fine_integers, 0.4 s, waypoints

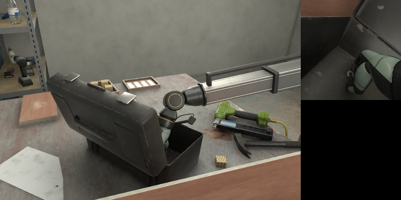R 169 919 7, 0 0 -100, -49 87 0, 9, tips 16 29 108, 18 62 109, 6 45 64, -10 42 57. Camera -423 1183 578, 83 -34 -44, -38 -93 0
16853,91880,658,-7923,30366,-12,949,1623,2893,10753,1765,6218,10895,632,4466,6423,-1032,4231,5679

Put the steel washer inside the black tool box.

16820,91803,156,-7918,30365,-12,0,1618,3288,10461,1888,5602,10555,633,4473,6423,-1030,4234,5671
